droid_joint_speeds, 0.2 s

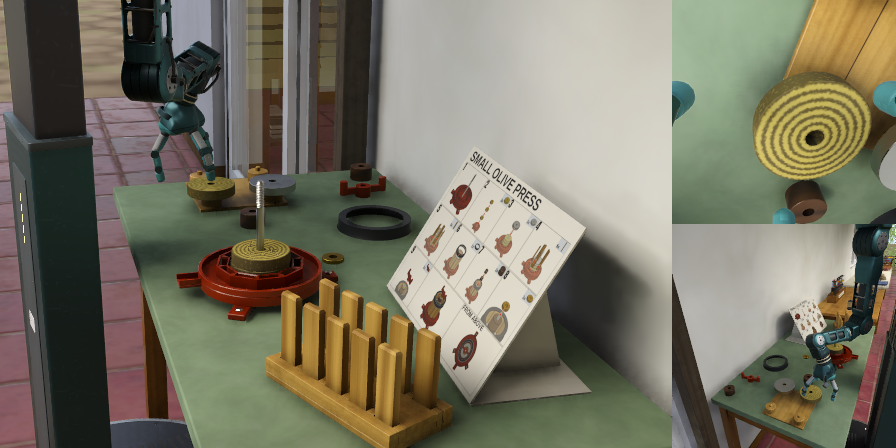R joints -48 -7 102 27 -104 72, 227 198 91, 18 -6 -98, 93 -33 19, 127, tips 0 -72 153, 62 36 153, -62 36 153. Torso joints 834. Base. Camera -460 -1731 723, 45 82 -35, 88 -47 3

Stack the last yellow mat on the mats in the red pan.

[-0.01, 0.01, -0.25, -0.02, 0.21, -0.10, 0.14, 0.000, 0.000, 0.000, 0.000, 0.000, 0.000, 0.000, 0.000, 0.000, 0.000, 0.000, 0.000, 0.00]
